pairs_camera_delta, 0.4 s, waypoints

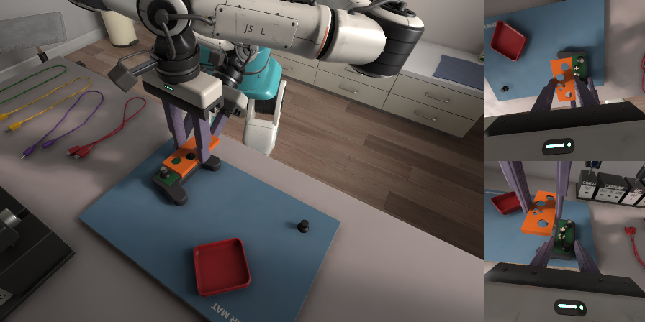R -119 -22 627, -46 89 5, -82 -44 37, 53. L -96 -24 536, -2 65 76, -82 -44 36, 48. Base. Camera 1246, 1 -65 -76

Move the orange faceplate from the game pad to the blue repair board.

R: position x=+0 y=+1 z=+1 rotation rx=+0.2 ry=+0.2 rz=-0.2 | L: position x=+54 y=+57 z=+7 rotation rx=+0.0 ry=+0.4 rz=+0.3 grip=-10 | base forward=+0 left=+0 turn_left=+0.0
